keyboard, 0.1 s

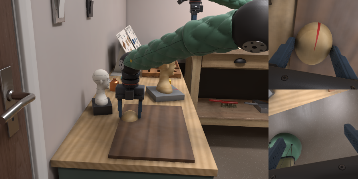R 336 111 1545, 0 100 0, 15 0 99, 110. L -12 421 987, 0 100 0, 100 0 -8, 67. Camera 1207, 0 30 95, 100 -1 0

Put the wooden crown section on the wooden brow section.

L> f1 x3
